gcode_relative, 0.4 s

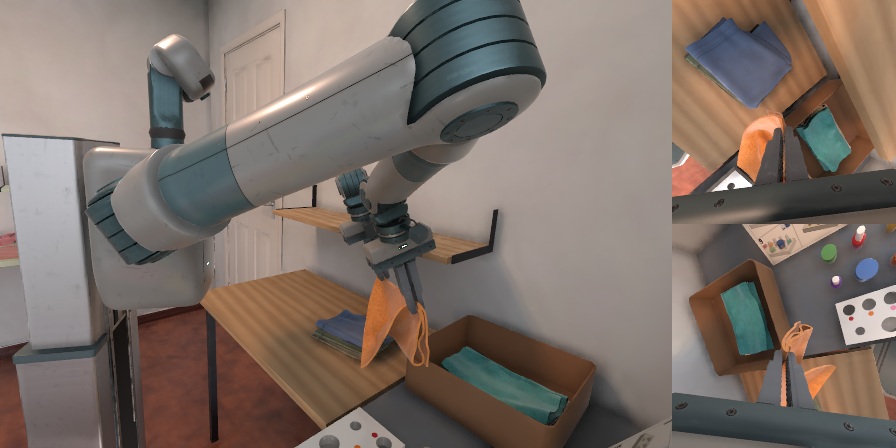R 550 -167 278, 38 8 -92, -92 3 -38, 7. L 555 23 279, 38 -1 -93, 93 -3 38, 4. Base. Camera 217 -743 564, 25 95 -19, 97 -25 4

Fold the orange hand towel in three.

T1 G91 G1 X-0.3 Y0.2 Z0.2 A0.0 B0.0 C0.0 S6.0
T2 G91 G1 X-0.3 Y0.3 Z0.5
M100 (base) 0.2 -0.3 0.0
